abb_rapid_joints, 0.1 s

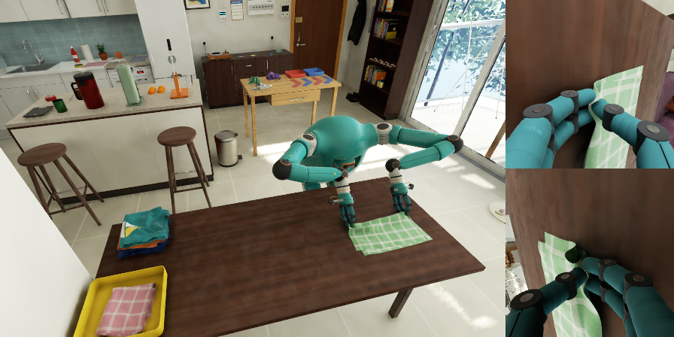R joints 118 72 -91 140 44 -82 -77, 512 -152 25, 67 -1 -74, -74 -1 -67, 0, tips 0 -11 146, 12 1 147, -12 1 147. L joints 119 68 -91 140 -135 84 106, 506 138 24, 66 1 -75, 75 0 66, 0, tips 0 11 146, 12 -2 147, -12 -1 146. Torso joints 315. Base. Camera 1253 -731 959, -81 14 -58, 20 98 -5
T_ROB_R: MoveAbsJ [118.4,71.7,-90.6,139.9,43.6,-82.0,-76.9], vmax, fine, tool0;
T_ROB_R: g_MoveTo 0.0;
T_ROB_R: Set_thumb [0.0,-11.1,146.0];
T_ROB_R: Set_index [11.5,0.6,146.8];
T_ROB_R: Set_middle [-11.5,1.4,146.7];
T_ROB_L: MoveAbsJ [119.5,68.3,-91.1,139.5,-135.3,84.2,106.1], vmax, fine, tool0;
T_ROB_L: g_MoveTo 0.0;
T_ROB_L: Set_thumb [0.0,10.6,145.5];
T_ROB_L: Set_index [11.5,-2.1,146.6];
T_ROB_L: Set_middle [-11.5,-1.4,146.2];
Set_torso [314.9];
Set_base [0.0,0.0,0.0];

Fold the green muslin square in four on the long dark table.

T_ROB_R: g_MoveTo 0.2;
T_ROB_R: Set_thumb [0.0,2.0,140.3];
T_ROB_R: Set_index [11.5,-8.4,142.6];
T_ROB_R: Set_middle [-11.5,-8.1,142.2];
T_ROB_L: MoveAbsJ [119.8,68.3,-90.9,139.7,-134.3,84.5,105.7], vmax, fine, tool0;
T_ROB_L: g_MoveTo 20.1;
T_ROB_L: Set_thumb [0.0,20.7,145.9];
T_ROB_L: Set_index [11.5,-19.7,146.9];
T_ROB_L: Set_middle [-11.5,-19.6,146.6];
Set_base [0.0,-0.1,0.0];
